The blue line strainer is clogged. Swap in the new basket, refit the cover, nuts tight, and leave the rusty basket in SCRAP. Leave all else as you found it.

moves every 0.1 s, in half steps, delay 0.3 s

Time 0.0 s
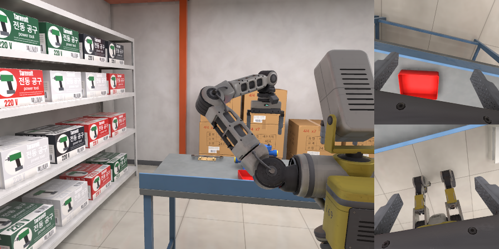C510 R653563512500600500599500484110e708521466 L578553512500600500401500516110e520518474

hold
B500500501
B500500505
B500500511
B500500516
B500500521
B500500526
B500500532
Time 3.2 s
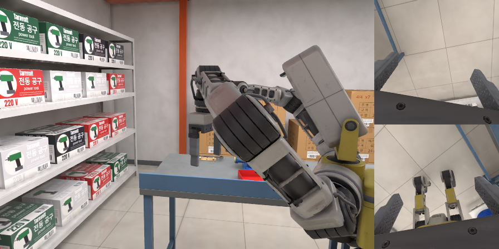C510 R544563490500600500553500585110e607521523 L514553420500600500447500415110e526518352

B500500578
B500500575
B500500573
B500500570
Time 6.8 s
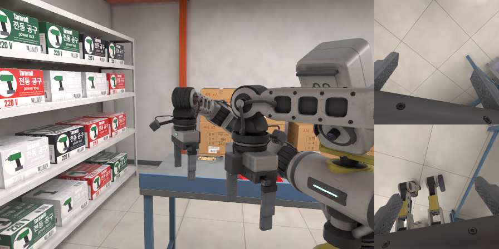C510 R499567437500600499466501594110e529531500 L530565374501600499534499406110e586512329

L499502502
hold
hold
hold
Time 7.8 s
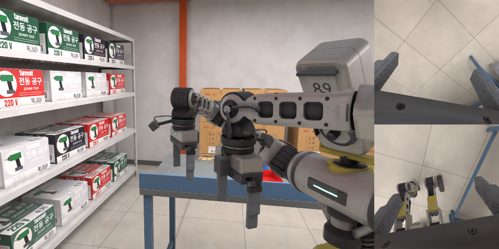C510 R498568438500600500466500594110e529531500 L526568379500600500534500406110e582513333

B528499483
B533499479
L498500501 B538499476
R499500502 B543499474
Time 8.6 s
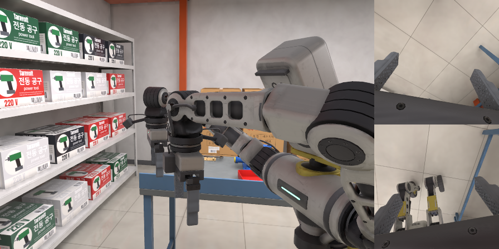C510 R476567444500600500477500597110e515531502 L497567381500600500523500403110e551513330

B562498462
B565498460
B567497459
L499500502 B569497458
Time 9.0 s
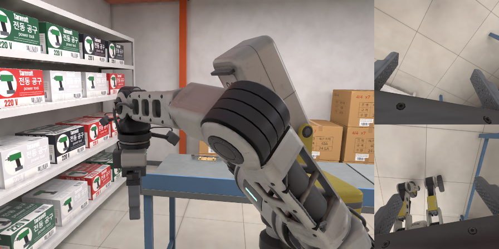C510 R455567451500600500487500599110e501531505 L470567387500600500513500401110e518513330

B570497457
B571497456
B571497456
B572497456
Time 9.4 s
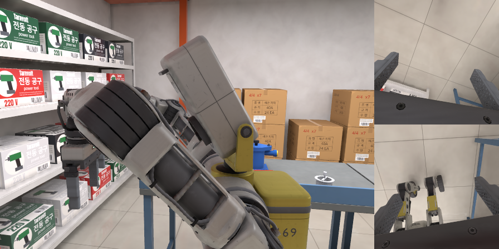C510 R431568463500600500500500600110e484531510 L438568398500600500500500400110e479513334

B572497457
B570497457
B569498458
R502500501 B567498459
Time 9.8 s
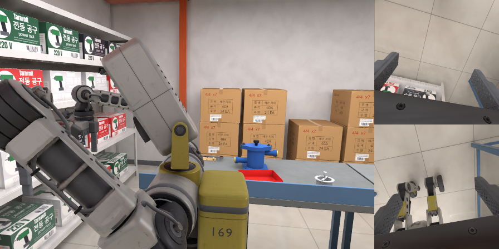C510 R408567479500600500514500599110e467531518 L406567413500600500486500401110e438513345

B565498460
B563497461
L502500501 B560498463
B556498466
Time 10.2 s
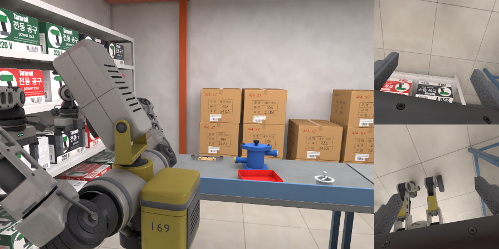C510 R388568497500600500527500596110e452531528 L377568432500600500473500404110e400513360

B552498468
B548499471
B544499473
B539499476
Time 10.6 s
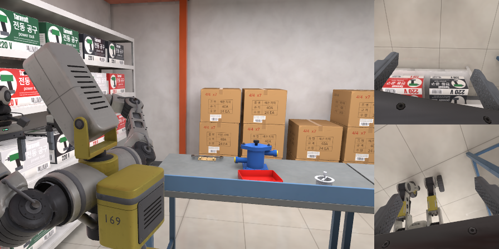C510 R373568514500600500537500593110e440531538 L355568451500600500463500407110e369513378

B534499479
B529500482
R499500498 L501500498 B524500486
B518500489
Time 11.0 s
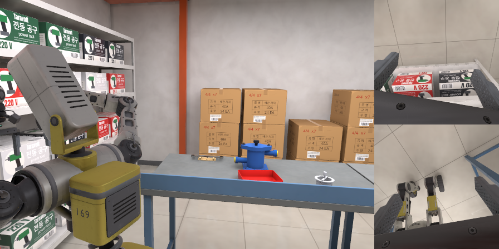C510 R364568528500600500545500589110e432531547 L340568466500600500455500411110e347513393

B512500492
B506500496
R502498499
hold
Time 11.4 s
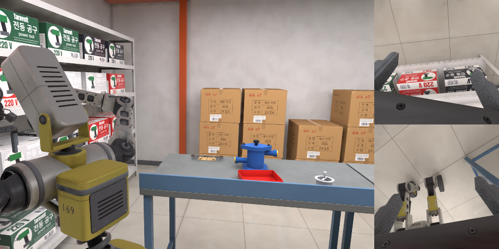C510 R359568535500600500548500588110e427531552 L333568474500600500452500412110e336513402

hold
hold
hold
B501500499
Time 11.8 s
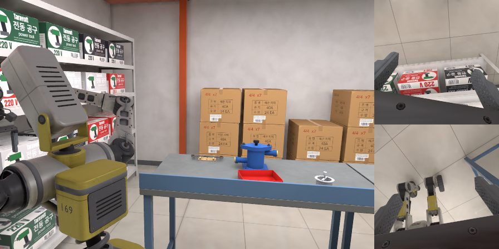C510 R359568535500600500549500587110e427531552 L333568475500600500451500413110e334513403

B506500494
B514500487
B522500479
B528499472
B535499466
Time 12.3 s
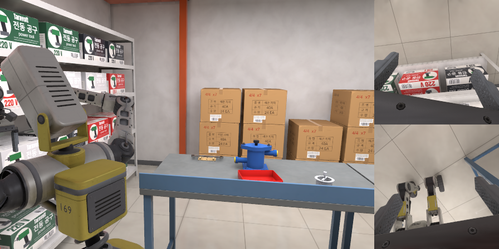C510 R359567536500600500550500587110e427531553 L332567477500600500450500413110e333513404

R501500502 L501500502 B541498460
B547498454
B552498449
B557497444
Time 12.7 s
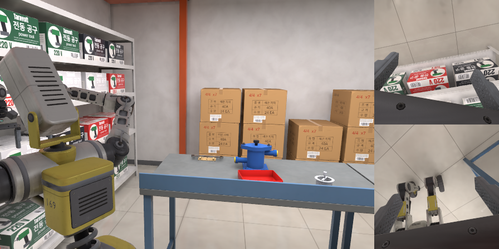C510 R357567549500600500558500582110e426531558 L325568492500600500442500418110e321513417

B561496440
R501502502 B564496437
B567496434
B569496433
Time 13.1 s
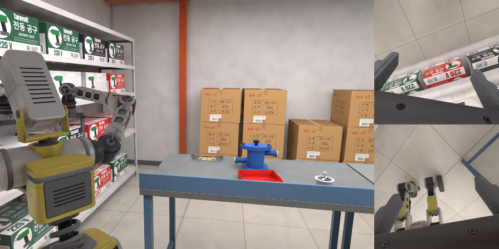C510 R357567571500600500570500571110e427531569 L316568520500600500430500429110e301513446

B569496432
B569496431
L502500501 B569495432
B568495434
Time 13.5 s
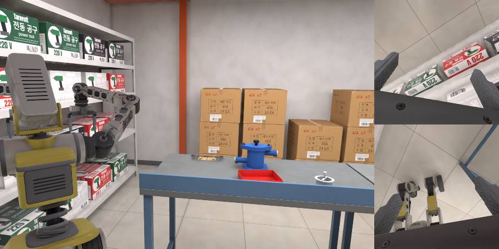C510 R362568599500600500583500555110e430532582 L311568558500600500417500445110e281513487

B566496436
B563497438
B559497442
B554497446
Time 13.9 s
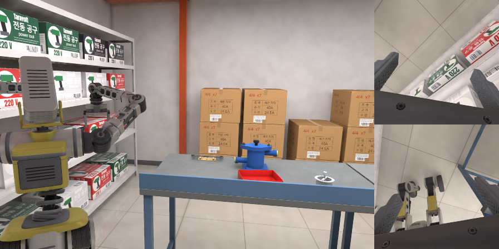C510 R373568626500600500593500537110e435532594 L314568596500600500407500463110e270513533

R501500498 B549497451
B544498457
B538499463
B531500469
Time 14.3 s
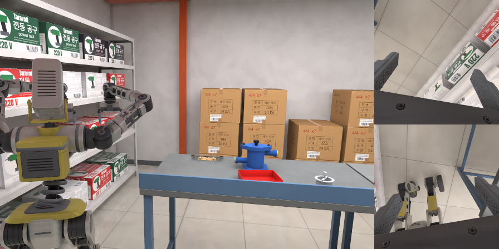C510 R386568646500600500598500520110e442532604 L323568627500600500402500480110e269513574

L499498498 B524500476
R498498499 B518500483
L499500498 B511500490
hold
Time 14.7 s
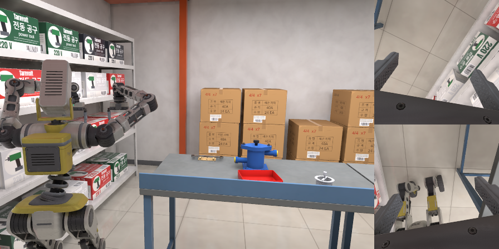C510 R396568657500600500600500509110e448532610 L331568645500600500400500491110e272513601

hold
B500500500
B503500499
B507500498
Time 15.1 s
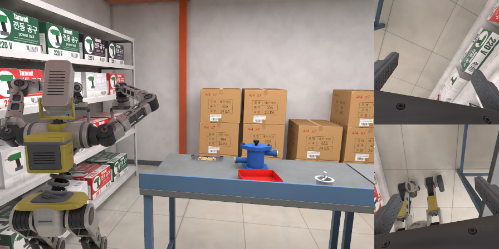C510 R398568659500600500600500506110e449531612 L333568649500600500400500494110e273513608

B512500496
B518500494
B524500492
B530500491
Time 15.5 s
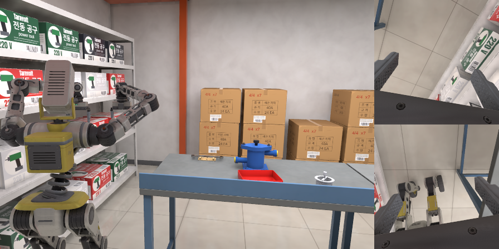C510 R398568661500600500600500506110e449531613 L333568650500600500400500494110e273513610

B535500490
B539499488
B544499486
B548499485
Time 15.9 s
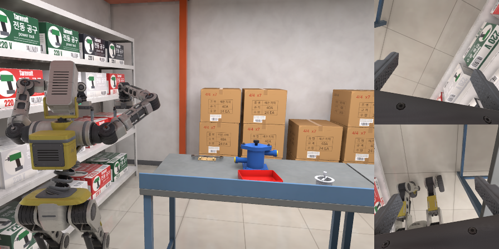C510 R400567671500600500600500503110e450531620 L335568662500600500400500497110e274513621

B552499484
B556499482
B560499481
B563499480
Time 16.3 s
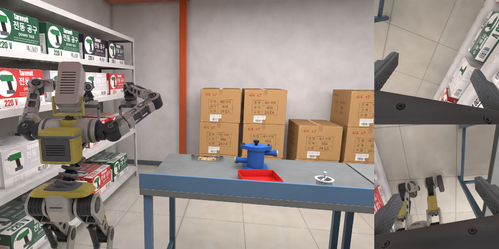C510 R405568689500600500600500499110e452531635 L339568683500600500400500501110e276513644

B565499480
B567499479
B569499478
B571499478
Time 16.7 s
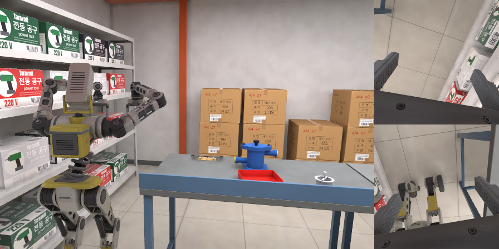C510 R412568712500600500600500493110e456531655 L346568710500600500400500507110e281513674

B572498478
B572498478
B572498478
B571499478
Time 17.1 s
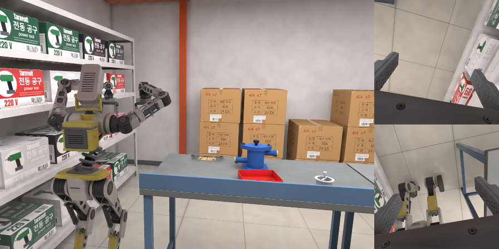C510 R421568739500600500599500486110e461531679 L356568741500600500401500514110e288513709

B570499478
B569499478
B567498479
B565499480
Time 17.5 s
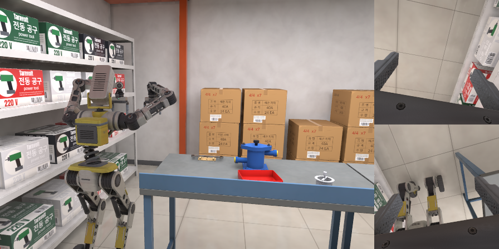C510 R433568765500600500598500479110e469531703 L368568772500600500402500521110e298513745

R501500498 B562499480
B559499481
B556499483
R500500500 B552499484
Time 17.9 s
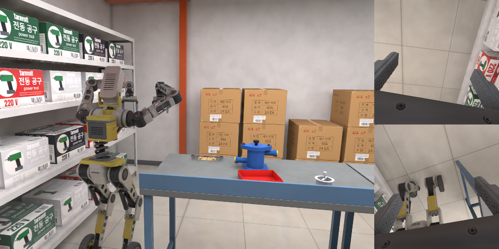C510 R446568789500600500596500473110e478531724 L381568800500600500404500527110e310513778

B547499485
B543500487
B538500488
B533500489
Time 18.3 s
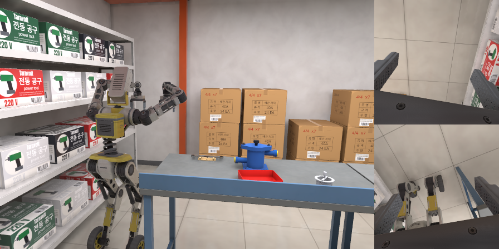C510 R458568807500600500595500468110e486531742 L394568822500600500405500532110e322513805

B528499491
B523500493
B517500495
B511500497
